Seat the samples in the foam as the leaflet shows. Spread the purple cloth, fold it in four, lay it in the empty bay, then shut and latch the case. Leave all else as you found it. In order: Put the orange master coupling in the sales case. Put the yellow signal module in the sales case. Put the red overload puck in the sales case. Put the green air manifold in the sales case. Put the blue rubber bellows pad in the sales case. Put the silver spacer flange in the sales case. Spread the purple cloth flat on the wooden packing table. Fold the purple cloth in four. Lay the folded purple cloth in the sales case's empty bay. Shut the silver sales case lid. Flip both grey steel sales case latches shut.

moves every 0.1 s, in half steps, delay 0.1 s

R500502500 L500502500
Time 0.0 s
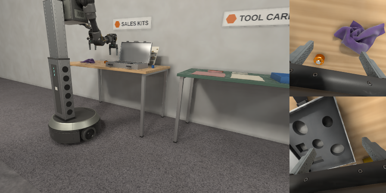C517 R402518760500600500419500559110e377481689 L318505823500600500419500559110e264410821

hold
L495500503500506500500
L485496507501514502500
L476492510503520501500
L469490514503528501500
L459488518501536502500
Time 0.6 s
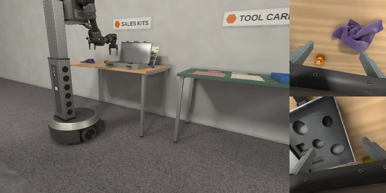C517 R402518760500600500419500559110e377481689 L315504824500600501425499566110e261409822

L450486519502544503500
L446484519502552503500
L441482518500556504500
L434480515500560504500e447466498
L430480513499564503500
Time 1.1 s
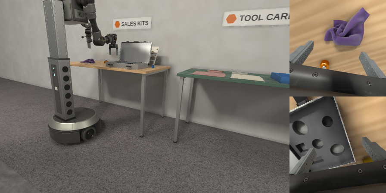C517 R402518760500600500419500559110e377481689 L302500829498600503459497591110e250404822

L430480508499566503500
L434482503498566504500
L435484498498566504500e441474485
L437484494497564502500e441474485
L441486492496562500500e442478482
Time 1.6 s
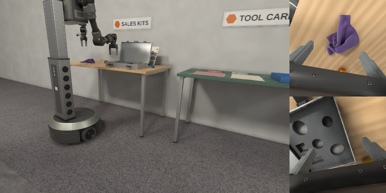C517 R402518760500600500419500559110e377481689 L284494831497600503518497598110e234396819

L446490489496558500500
L452490487497556499500
L457494484497550499500
L466496483497542499500e463492483
L473498486497536499500e473490486
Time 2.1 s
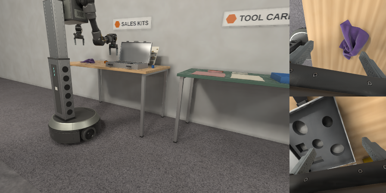C517 R402518760500600500419500559110e377481689 L270491828499600501566500575110e219393814

L479498489499528498500
L488498491499520498500
L492500495500510500500
L497502499500504500500
hold
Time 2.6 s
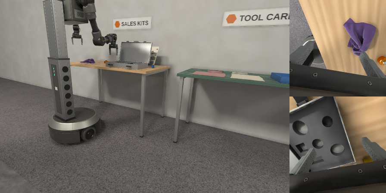C517 R402518760500600500419500559110e377481689 L265490825500600500582500558110e213392811

hold
hold
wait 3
L501504497
hold
L500502500
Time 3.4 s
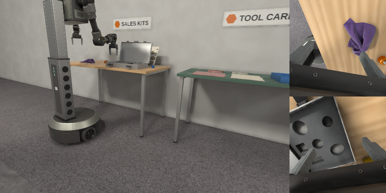C517 R402518760500600500419500559110e377481689 L265490825500600500582500557110e213392811

hold
hold
B501500497
B505500489
B511500475
R504504500 L506502501 B518499461
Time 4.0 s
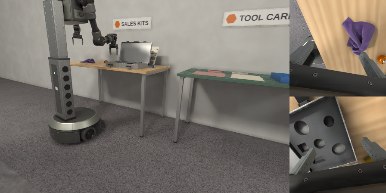C517 R404518759500600500420500561110e377481689 L268490827500600500583499556110e215392813

L509504503 B523499449
L510504503 B527499440
L506502501 B530498433
R502502499 B532498427
R502502496 L503500497 B534498425
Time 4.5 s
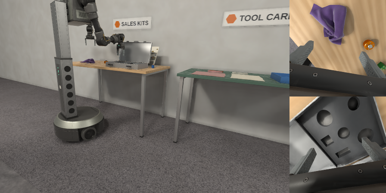C517 R430518745500600500435500576110e387481683 L312490841500600500593500536110e252392836

B533498427
B532498429
B529498435
L497500498 B525498444
B521499454
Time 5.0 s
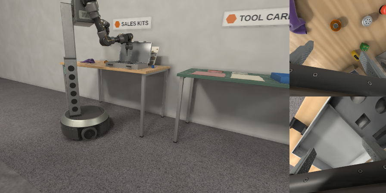C517 R456519722500600500457500590110e398481672 L367490845500600500599500511110e309392856

R496498500 L494500499 B515499469
L493502501 B508499482
R494498504
L491500500
hold
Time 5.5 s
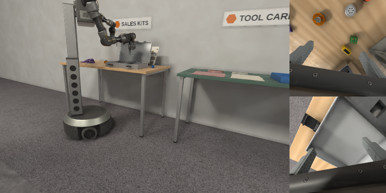C517 R462518713500600500465500594110e401481667 L383490843500600500600500503110e333392859

hold
hold
hold
R504500502501498498500 L500502500
R513490506500494491500
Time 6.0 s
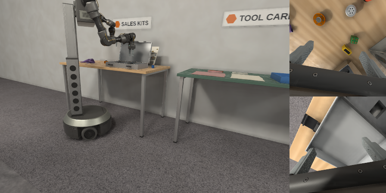C517 R462518713500600500465500594110e401481667 L383490843500600500600500503110e332392859

R533476511499488482500
R553462518500480471500
R567448527498470462500
R575430537497460454500
R576414546496452447500
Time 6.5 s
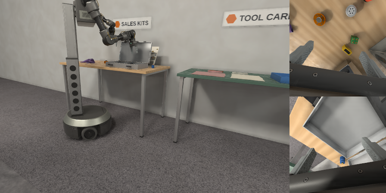C517 R474508718524597501449512585110e408479664 L383490843500600500600500503110e332392859

R570406554496446443500
R556402561492438441500
R538406566488430441500
R516416565482422443500
R493440554476420447500e582434441
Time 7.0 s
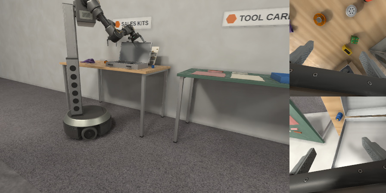C517 R489483734565573520428552545110e427469655 L383490843500600500600500503110e332392859

R474466537471418453500e585420436
R468490507467418463500e581408425
R469508468466426478500e573398415
R475522425469440495500e564382404
R483532384470456513500e551376396
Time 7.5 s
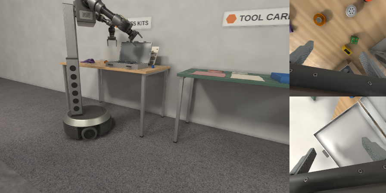C517 R482477736563560549442578478110e449447636 L383490843500600500600500503110e332392859

R485538347467472524500e534374394
R481538317463486533500e516378395
R474532303463500538500e499386402
R464524298464510540500e485398403
R453516302465518541500e474416413
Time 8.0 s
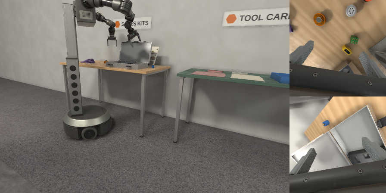C517 R476485691537586535431551448110e456416608 L383490843500600500600500503110e332392859

R444508316468524540500e469426424
R440500335472526538500e466440431
R439496361476526533500e466456445
R440494386479524530500e470468455
R451494416485518524500e478474468
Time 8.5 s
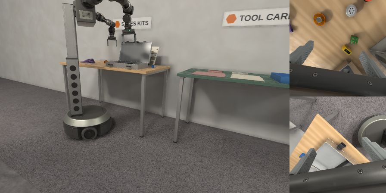C517 R461485648510599508410513457110e447398587 L383490843500600500600500503110e332392859

R463496443488514516500e486484478
R478498468493508510500e491490487
R491500487496504505500
hold
R499502502500500500500
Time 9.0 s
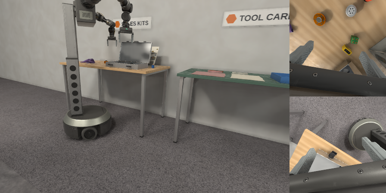C517 R454484637500600500406500465110e442395582 L383490843500600500600500503110e332392859

hold
R500502500
R500508500 L500508500
R500520500e500518500 L500520500e500518500
R500534500e500532500 L500534500e498530499
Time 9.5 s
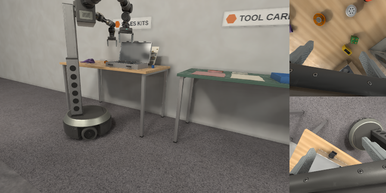C517 R454485637500600500406500465110e442395582 L383491843500600500600500503110e332393859

R500548500e500544500 L500548500e500544500
R502556501e502550501 L500556500e502548501
R500548500e502544501 L500550500e500542500
R500544500e500540500 L500544500e500540500
R500546500e500542500 L500544500e500544500
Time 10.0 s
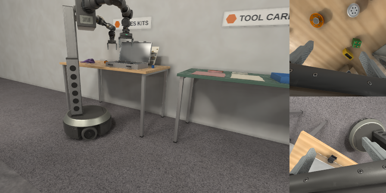C517 R454497637500600500406500465110e443406582 L383503843500600500600500503110e332403859

R500542500e500540500 L498542499e498542499
R500542500e500540500 L500544500e498542499
R500546500e500544500 L500546500e498544499
R500548500e500546500 L500546500e500544500
R500544500e500542500 L500542500e500540500
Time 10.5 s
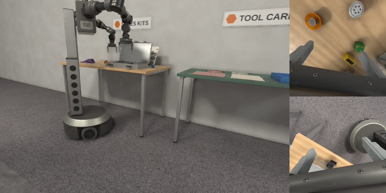C517 R454509637500600500406500465110e443417582 L383515843500600500600500503110e332415859

R501538498e500534500 L500538500e500534500
R499534497e500530500 L498534499e498532499
R498526499e499530497 L498528499e496532500
R500514500e498520499 L500514500e496522498
Le497504501
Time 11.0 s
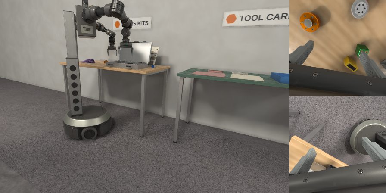C517 R454517637500600500406500465110e442427582 L383523843500600500600500503110e332425859

R500502500
hold
hold
L464502507500494500474
L427502515500488500500
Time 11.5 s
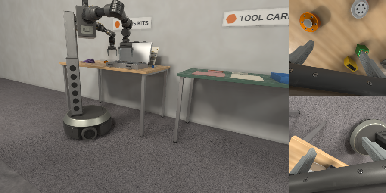C517 R454517637500600500406500465110e442427582 L382523843500600500600500503110e332425859

L410504518500486500500
L412506519500486500500
L426512516500488500500
L442524511500492500500
L465542508499494502500
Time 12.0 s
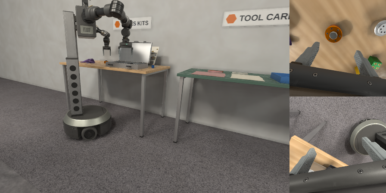C517 R454517637500600500406500465110e442427582 L361525848501600500599499515084e309429859

L485554504
L497540503
hold
hold
hold
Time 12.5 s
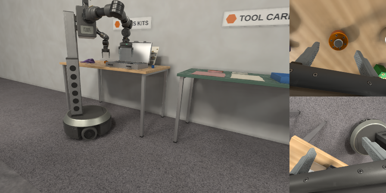C517 R454517637500600500406500465110e442427582 L357533849500600500599500517084e307431858

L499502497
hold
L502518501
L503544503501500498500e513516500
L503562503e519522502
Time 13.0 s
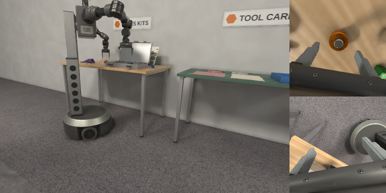C517 R454517637500600500406500465110e442427582 L358535848500600500599500517084e308431858

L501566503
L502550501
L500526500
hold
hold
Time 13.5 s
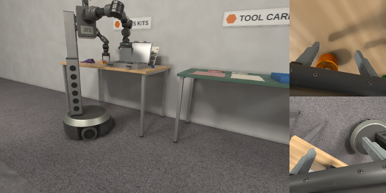C517 R454517637500600500406500465110e442427582 L358547849500600500599500517084e314436859

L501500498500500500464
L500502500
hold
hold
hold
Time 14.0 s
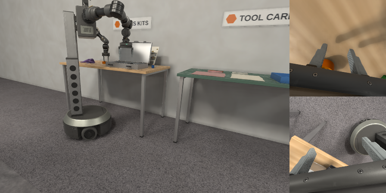C517 R454517637500600500406500465110e442427582 L358547849500600500599500517048e313436859

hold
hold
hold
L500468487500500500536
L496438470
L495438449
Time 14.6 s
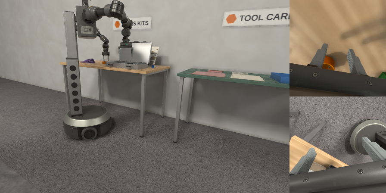C517 R454517637500600500406500465110e442427582 L358542847500600500599500517049e312435859

L493458435
L493474424
L494486422
L495494449
hold
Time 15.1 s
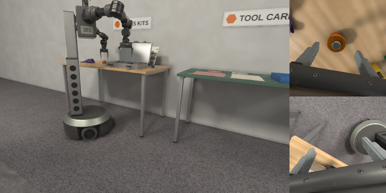C517 R454517637500600500406500465110e442427582 L356533829501600500599499517084e311433859

hold
hold
hold
hold
hold
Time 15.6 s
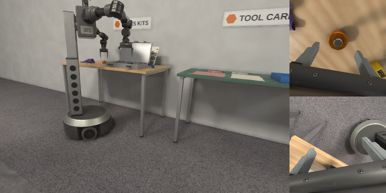C517 R454517637500600500406500465110e442427582 L356533828500600500599500517084e312434859

hold
L500502500
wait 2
L502522501
L501542503
L499548502
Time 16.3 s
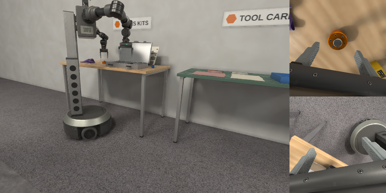C517 R454517637500600500406500465110e442427582 L356534828500600500599500517084e313434859

L499546502
L499544502e522510499
L500538500
L502524501
L498510499
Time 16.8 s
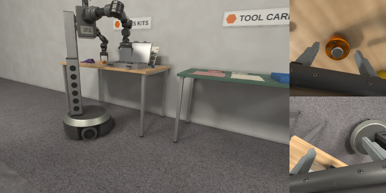C517 R454517637500600500406500465110e442428582 L356546829500600500599500517084e318438859

hold
L500502500500500500464
L500502500
hold
hold
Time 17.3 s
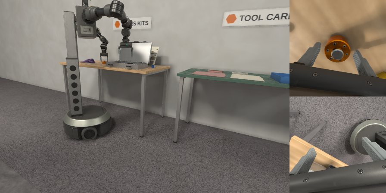C517 R454517637500600500406500465110e442428582 L356547829500600500599500517071e319438859

hold
hold
hold
hold
L501458498
L502414496
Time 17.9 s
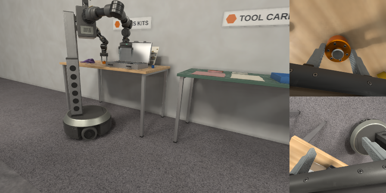C517 R454517637500600500406500465110e442428582 L356546829500600500599500517057e319438859

L504400491
L508412482500498500500
L525434465500496500500
L543460449502494501500
L559480435501492503500e629488502
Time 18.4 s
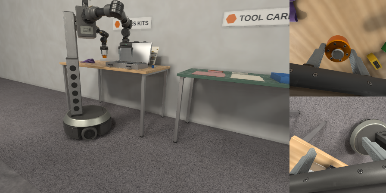C517 R454517637500600500406500465110e442428582 L359524823501600500598499519057e315431859

L567494423499490502500e647494491
L568500415500488500500e658498478
L565500416500488500500e650500466
L567500417498490499500e642496451
L568500419498490499500e630496443
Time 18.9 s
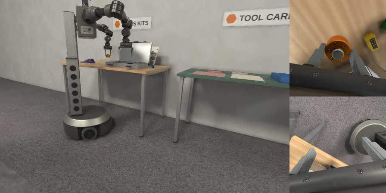C517 R454517637500600500406500465110e442428582 L377522802500600501596500528057e354431855

L567500421500490500500e622496437
L571500423500490500500e614484430
L575500429498490499500e597470428
L579500435499490497500e579474433
L583500444500488500500
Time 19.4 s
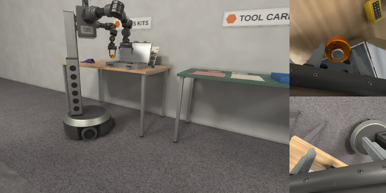C517 R454518637500600500406500465110e442427582 L396523782500600500593500537057e386428837

L587502454500490500500
L577514467498492499500
L561528478499494497500
L535550487501496498500
L513560495
